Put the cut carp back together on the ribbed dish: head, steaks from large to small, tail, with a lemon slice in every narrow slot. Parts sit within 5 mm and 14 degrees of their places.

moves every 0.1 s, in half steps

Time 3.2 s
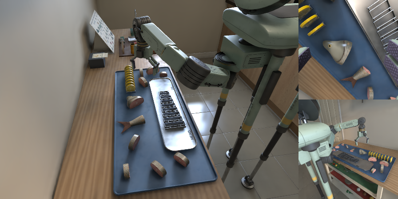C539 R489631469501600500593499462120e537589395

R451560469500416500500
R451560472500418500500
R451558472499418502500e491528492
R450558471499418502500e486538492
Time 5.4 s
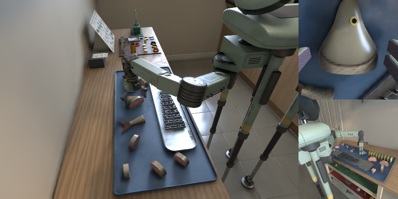C539 R475669454500600500579500562120e536605388

R499510502
hold
hold
hold
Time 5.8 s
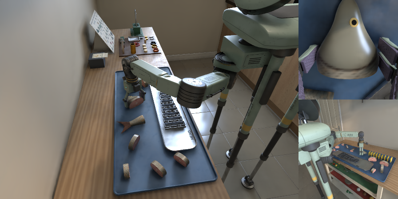C539 R475670454500600500579500561096e536606388

hold
hold
hold
R500488500
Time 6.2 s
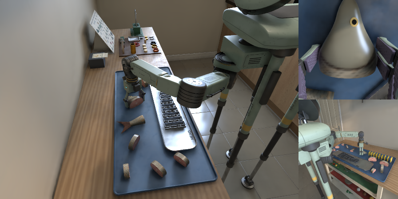C539 R475670454500600500579500562091e536606388

R501474498
R506450494502498501500
R513436487500492500500
R525444475500470500500
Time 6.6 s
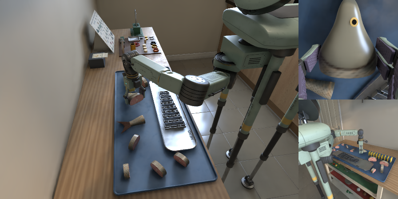C539 R476662453500600500578500563091e539602387

R534466464500446500500e544478475
R546486453500430500500e551508459
R554496444501424498500e561512455
R556500440501422498500
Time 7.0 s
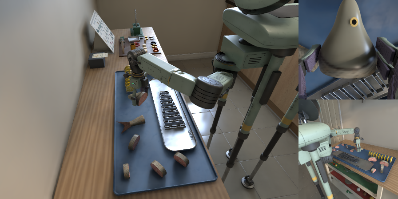C539 R485657444499600500543500590091e549601380

R557498439500420500500
R558498440498418499500e574506464
R557500441501420498500e572514467
R556500440501420498500e581502472
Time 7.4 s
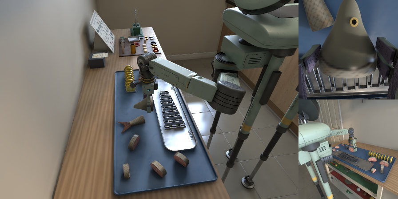C539 R496657432499600500487500599091e565601372

R557498439501420498500e588480484
R557498441501422498500e585492484
R557500441501422498500e582514482
R556500440498422499500e581514487
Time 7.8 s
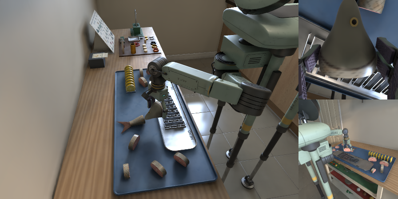C539 R508657419499600501436499577091e583600368

R557500439498420499500
R556498440501422498500
R556498440501422498500
R556500440501422498500e585502508
